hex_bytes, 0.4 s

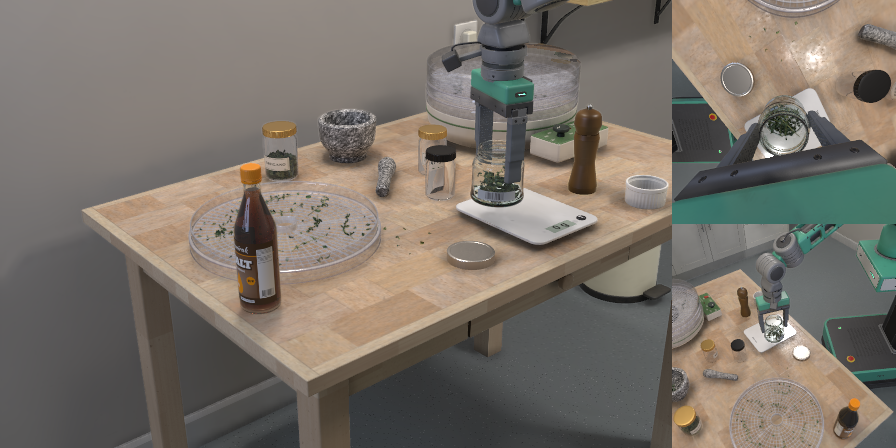R 239 515 1317, 0 100 0, -34 0 94, 81. Camera 623, -1 42 91, 100 3 0

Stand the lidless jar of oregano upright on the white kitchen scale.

5F88C68E180B81287A4C7
